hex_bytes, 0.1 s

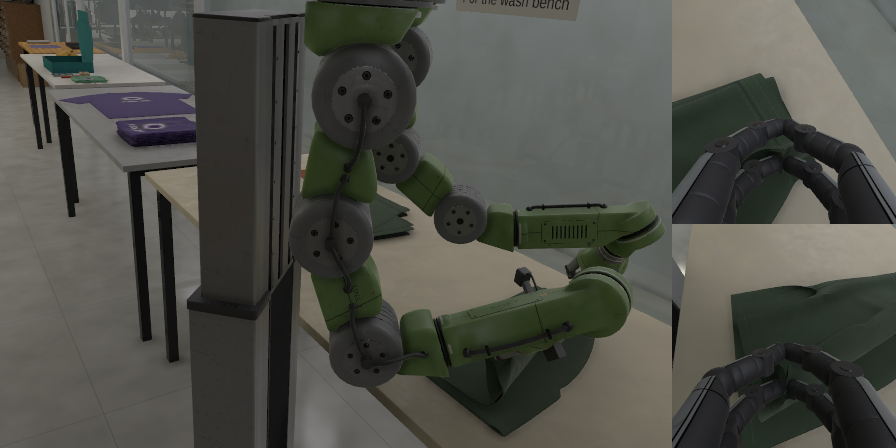R 317 536 834, -18 71 68, 92 -13 38, 0, tips 18 -4 146, 18 5 147, -18 8 145, -18 -8 145. L 567 557 1116, 4 78 62, 98 -15 13, 0, tips 18 4 147, 18 -5 147, -18 -8 145, -18 7 144. Base. Camera 1459, 2 38 93, 100 -6 0

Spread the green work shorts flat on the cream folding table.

8717FF7F67C97C97F4FFF8008008008008008008008008008008008008407F17FB7EC7CF7E9FFF800800800800800800800800800800800800800800800
